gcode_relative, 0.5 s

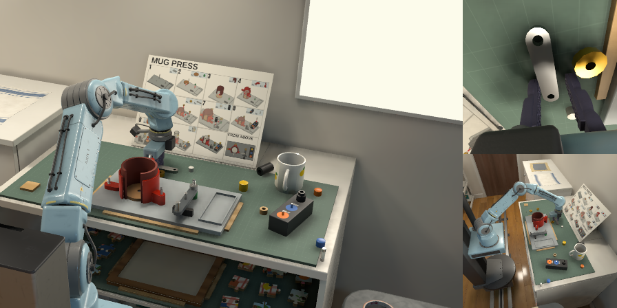R 680 25 882, 0 1 -100, -100 2 0, 29. Base. Camera -823 -572 1762, 86 22 -46, 27 -96 5

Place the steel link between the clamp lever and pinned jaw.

G91 G1 X0.0 Y0.0 Z0.0 A0.0 B0.0 C-0.3 S0.2
